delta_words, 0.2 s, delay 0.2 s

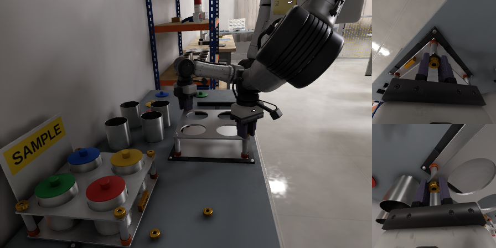R -20 370 971, 0 100 0, 67 0 -74, 23. L 179 369 703, 0 100 0, -87 0 -49, 23. Base. Camera 471, -2 42 91, 100 5 0

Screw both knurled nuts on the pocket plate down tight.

R down 1 near 1 cw 15 close 5 L cw 15 close 5
